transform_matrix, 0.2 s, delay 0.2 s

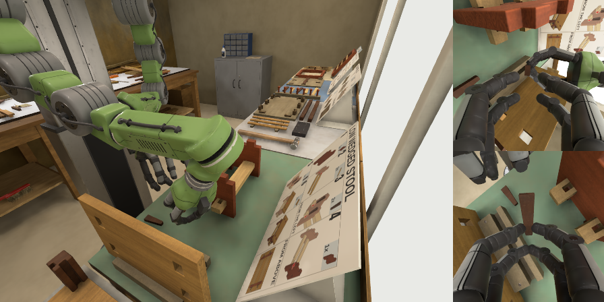R 504 -160 98, -44 4 -90, 50 84 -21, 7, tips 18 -11 146, 18 12 146, -18 5 145, -18 -5 145. L 422 -129 148, 75 -33 -58, 59 -8 81, 25, tips 18 20 147, 18 -21 146, -18 -21 146, -18 21 146. Base. Camera 774 -409 485, -43 74 -52, 88 48 -4
right matrix: -0.750 0.495 -0.439 0.504 0.535 0.844 0.039 -0.160 0.390 -0.206 -0.898 0.098; gripper: 0.007; thumb: 0.018 -0.011 0.146; index: 0.018 0.012 0.146; middle: -0.018 0.005 0.145; ring: -0.018 -0.005 0.145
left matrix: 0.313 0.586 0.747 0.422 0.941 -0.083 -0.329 -0.129 -0.131 0.806 -0.577 0.148; gripper: 0.025; thumb: 0.018 0.020 0.147; index: 0.018 -0.021 0.146; middle: -0.018 -0.021 0.146; ring: -0.018 0.021 0.146
base: 0.000 0.000 0.000

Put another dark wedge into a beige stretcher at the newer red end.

right matrix: -0.750 0.495 -0.439 0.505 0.535 0.844 0.039 -0.160 0.390 -0.205 -0.897 0.098; gripper: 0.000; thumb: 0.018 0.005 0.138; index: 0.018 -0.013 0.134; middle: -0.018 -0.016 0.133; ring: -0.018 0.016 0.133
left matrix: 0.356 0.567 0.743 0.446 0.928 -0.121 -0.352 -0.147 -0.110 0.815 -0.570 0.123; gripper: 0.026; thumb: 0.018 0.021 0.147; middle: -0.018 -0.020 0.146; ring: -0.018 0.021 0.147
